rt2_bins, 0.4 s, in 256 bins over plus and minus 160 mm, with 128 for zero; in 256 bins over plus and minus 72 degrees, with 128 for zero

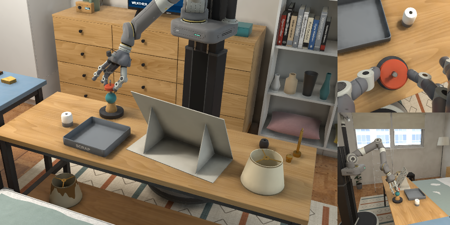R 573 -123 163, 48 -8 -87, -13 -99 2, 49, tips 0 -37 175, 30 95 176, 0 35 178, -30 95 176. Base. Camera 1821 1106 940, -72 -51 -47, -59 81 3

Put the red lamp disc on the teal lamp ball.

0 128 128 112 128 128 128 197 128 124 130 128 128 128 128 134 131 128 128 128 128 128 128
